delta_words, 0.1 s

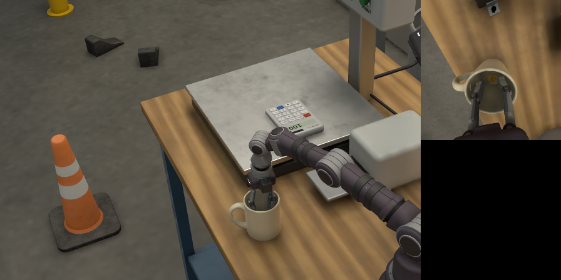R 3 1034 1062, -5 100 5, 96 4 26, 29. Camera 1108, -7 62 78, 99 11 0

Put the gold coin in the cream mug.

R right 4 up 71 near 4 tipaway 0
